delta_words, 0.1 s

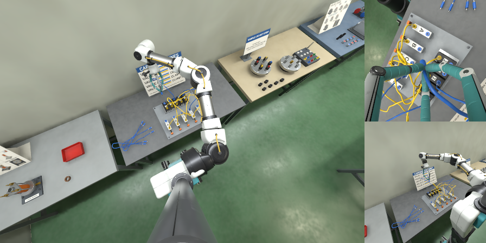R -165 794 561, 15 93 -34, -41 37 83, 2, tips 0 -9 199, 5 3 200, -6 4 200. Base. Head -28 69. Camera 1139, 0 93 36, 100 0 0

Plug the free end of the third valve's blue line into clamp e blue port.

R right 49 up 19 away 41 tipaway 4 ccw 2 tipleft 2 open 11t500516494i481489491m519488491 B500500500
